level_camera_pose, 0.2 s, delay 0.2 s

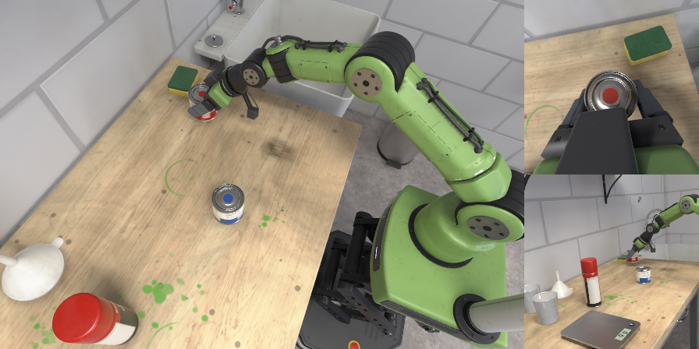R -111 606 577, -63 74 24, 35 0 94, 78. Camera 1578, 7 86 51, 100 -8 0
R472651394437574524535500594078

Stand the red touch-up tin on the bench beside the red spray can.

R469646369433574507511500599064
